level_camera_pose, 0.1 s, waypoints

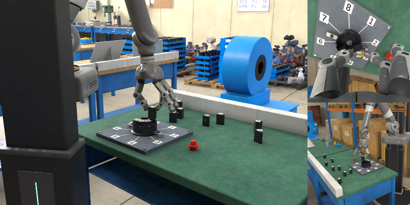R -10 378 1338, 9 100 -3, 93 -9 -35, 27, tips 0 -26 175, 30 95 177, 0 24 177, -30 94 176. Base. Camera 512, 0 26 96, 100 1 0
R498594584509600497593491465027t500500500i500500500m500500500r500500500 B500500500

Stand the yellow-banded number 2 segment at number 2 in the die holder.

R497595584508600497593491465012t500511497m500484494
